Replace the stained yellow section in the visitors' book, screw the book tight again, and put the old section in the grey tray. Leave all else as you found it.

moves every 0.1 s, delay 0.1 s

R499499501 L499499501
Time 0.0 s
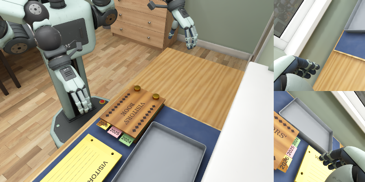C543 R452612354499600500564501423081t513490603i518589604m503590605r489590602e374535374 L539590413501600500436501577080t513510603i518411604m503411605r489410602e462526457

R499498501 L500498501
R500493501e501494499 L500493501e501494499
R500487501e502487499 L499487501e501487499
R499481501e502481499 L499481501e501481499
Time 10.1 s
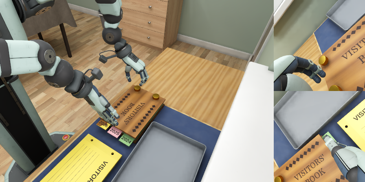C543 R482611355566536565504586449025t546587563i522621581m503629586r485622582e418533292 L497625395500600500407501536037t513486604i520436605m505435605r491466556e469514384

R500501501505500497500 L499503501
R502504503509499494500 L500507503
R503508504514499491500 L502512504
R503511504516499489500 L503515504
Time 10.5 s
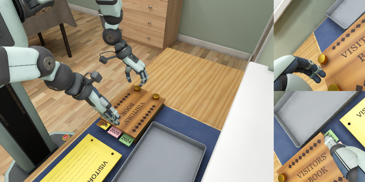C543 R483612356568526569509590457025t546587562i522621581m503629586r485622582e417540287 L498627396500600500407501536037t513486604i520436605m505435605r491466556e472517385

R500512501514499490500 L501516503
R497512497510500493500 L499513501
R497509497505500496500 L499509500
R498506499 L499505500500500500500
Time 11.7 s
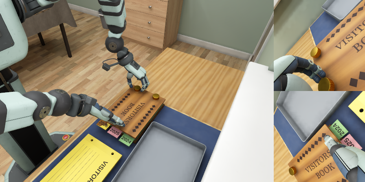C543 R483617356569504572521594474025t547587562i522621581m504627587r486621583e413552280 L499635397500600500407500536037t513485604i520436605m505436605r491466556e475524386

Li500508500m500505500
Rm498503497r498502498 L500499500t500496500i500505500m500505500
L500499500500499500500t500496500m500505500
Rr498501499 Li500499500m500505500
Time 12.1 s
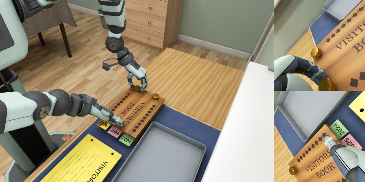C543 R483617356569504572521594474025t547587562i522621581m504628587r485622582e413552280 L499635397500600500407500536025t513480604i520441605m505442605r491466556e475523386

Rm498504495r499499500 L498499500500497500500t500496500
L498500500500487500500t500499500i500502500m500502499e493493492
Rr499502497 L497501500500476501500t500491498i499506499m500505498r500500498e489488488
Rr500502498 L497500500501470501500t501486496i499509498m500508497e487489485
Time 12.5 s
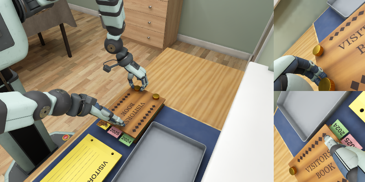C543 R483617356569504572521594474025t547587562i522621581m504628587r484621582e413552280 L499635396500600499402500518022t512477604i520442605m505443605r491466555e473521383

Rm498505494r501500500 L498499501501467500500t502481494i498511497m499511496r500500497e487495480
Rr501500500 L499498501501465499500t504481493i498512497m499513495
L500498501501463499500t504479492i498513496m499513494r500500498
L500498501501460499500t503483494i498511497m500509496r500500498
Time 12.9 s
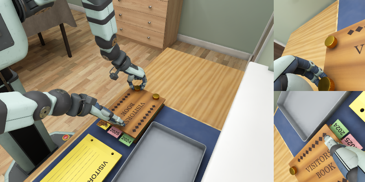C543 R483617356569504572522594474025t547587562i522621581m504628587r485621582e413552280 L499635396500600499408500461018t513475604i520443605m504446605r491466552e466521373

L500498501501452500500t502485495i499509497m500507497r500500498
Rm498505493 L500498501501446500500r500500498
L500498501501443499500t503482494i499509498r500499498
L500498501501443500500t503479492i498510497m500508496r500499498
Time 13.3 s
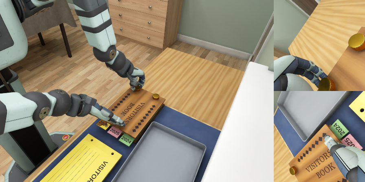C543 R483617356569503572522594475025t547587562i522621581m504628586r485621582e413553280 L499635396500600500453500412019t512477604i520444605m504446605r491466550e465522371

Rm498506493 L500498502501443500500t504476491i498511497m500509496r500499498
L500498502501443500500t504477491r500499498
L500498502501443500500
L500498503500451500500t504479492i498510497
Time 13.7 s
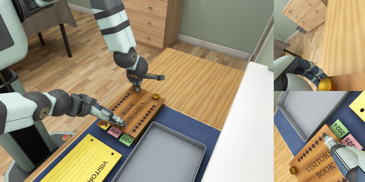C543 R483617356569503572522594475025t547587562i522621581m504628587r485621582e413552280 L499635395500600500534500406019t512476604i520444605m504446605r491464547e473526380

Rm498505494 L500498503500472500500
Lt504480493i499509497m501508497
hold
Rm497504495 Lt505480493m500507497
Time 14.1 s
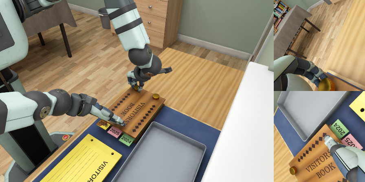C543 R483617356569504572522594474025t547587562i522621581m504628587r485621582e413552280 L499635396500600501556500417019t512477604i520444605m505446605r491464547e477528385

Lt503488497i499505499m500505498
L500498502500501500500t500498500i499501500m500501500
L500498501500510500500t499500500i499500500m500499500
Rm497504494 L500499501499531500500t500500499i500499500
Rm497504493 L500500500499549500500i500499500
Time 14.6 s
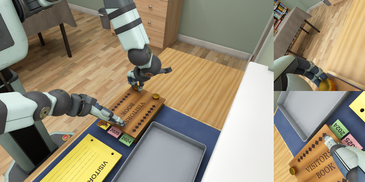C543 R483617356569504572522594474025t547587562i522621581m504628587r485621582e413552280 L499634396500600501546500411023t511479604i520443605m505444606r491464547e474527381

Rm497507489 L499499499500556500500t500500499i500498500m500499500
R498502500 L499499499500557500500t499503500i500496500m500496500
Rm498507488 L499499499499557500500t499504500i500496500m500495499
Rm498507488 L499500500499557500500t500503500
